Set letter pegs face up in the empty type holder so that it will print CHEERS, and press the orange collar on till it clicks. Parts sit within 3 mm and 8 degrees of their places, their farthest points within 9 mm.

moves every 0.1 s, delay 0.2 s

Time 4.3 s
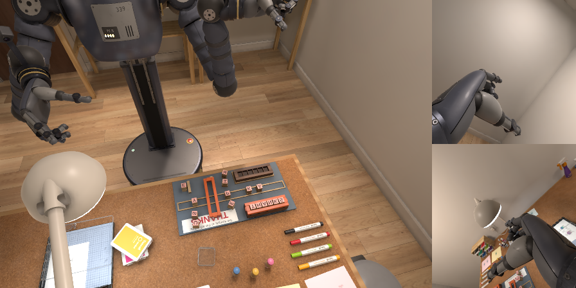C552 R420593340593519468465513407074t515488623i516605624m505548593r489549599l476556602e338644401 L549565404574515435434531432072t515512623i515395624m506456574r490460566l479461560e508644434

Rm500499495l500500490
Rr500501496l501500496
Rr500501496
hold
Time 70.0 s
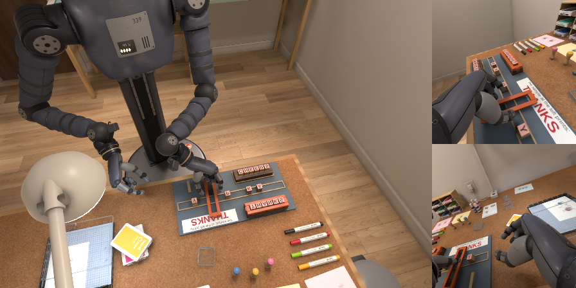C552 R441672341580557482478500402015t515526624i515567625m506543574r490540566l479539560e335651408 L494687344516587454402509483028t515483625i515423625m507457574r490460566l478461559e490658437

L504510501
L504513502
L502514501
L500512500
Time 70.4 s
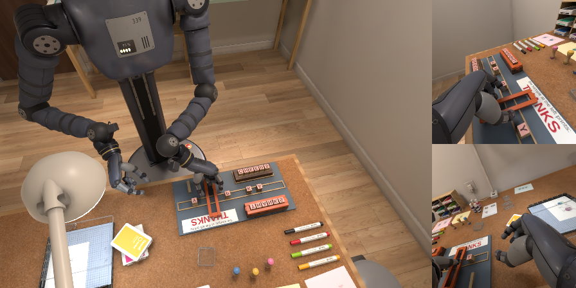C552 R441672341580557482478500402015t515526624i515567625m506543574r490540566l479539560e335651408 L495690345516588454402509484028t515483625i515423625m507457574r490460566l478461559e490658438

L499509500
L500505500
L500503500t500494500i500503500
Lt500494500i500504500
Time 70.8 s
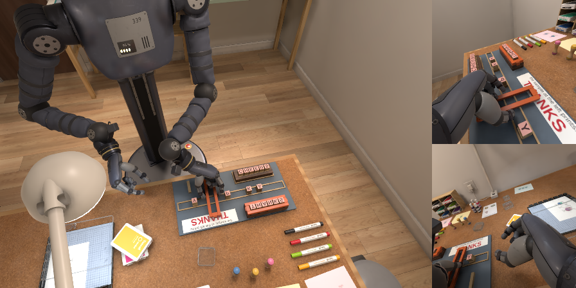C552 R441672341580557482478500402015t515526624i515567625m506543574r490540566l479539560e335651408 L495695345516587454402509484028t515483625i515423625m507457574r490460566l478461559e489659439

L501504500i500504500
Lt499500499i500504500
Lt499494499i500505500m500500499
Lt499487497i501510498m500500497r500500497l501500498
